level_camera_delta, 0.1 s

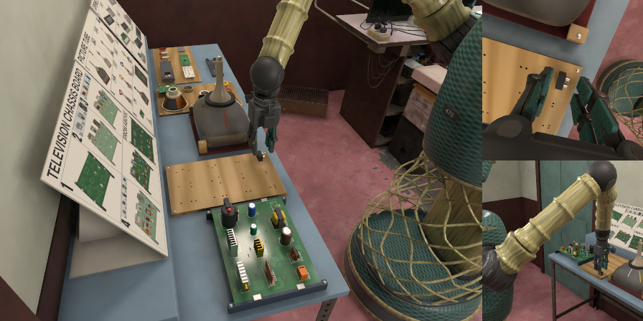R 72 603 774, 0 100 0, 97 0 26, 39. Camera 658, 1 65 76, 100 -2 0

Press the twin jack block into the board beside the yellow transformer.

R501505501500500500500
